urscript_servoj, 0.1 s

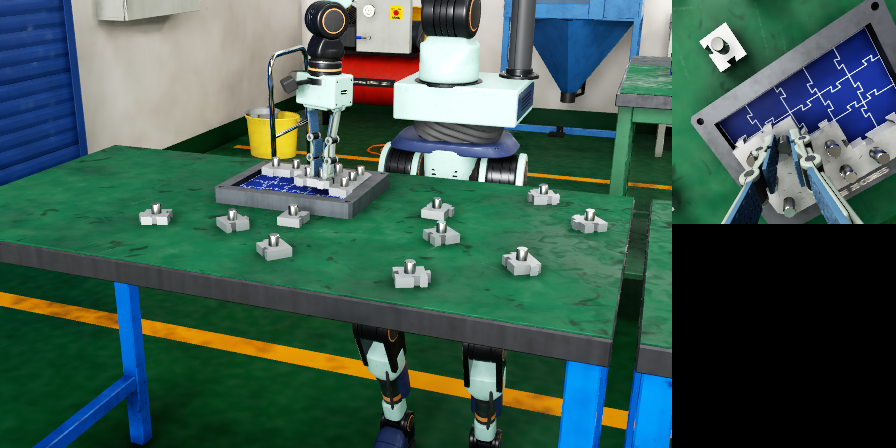R joints 4 27 -22 129 22 25 -27, 375 -157 68, 3 -3 -100, -29 -96 2, 17. Torso joints 403. Base. Camera 1763 445 480, -87 -36 -33, -38 92 0
servoj([0.0711, 0.4733, -0.3895, 2.2514, 0.3879, 0.4336, -0.4762])
rq_move(224)
set_torso([0.403])
set_base([0.000, 0.000, 0.0000])

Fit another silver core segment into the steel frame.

servoj([0.0892, 0.5026, -0.3782, 2.2233, 0.3934, 0.4687, -0.4843])
rq_move(255)
set_base([0.000, 0.000, 0.0002])
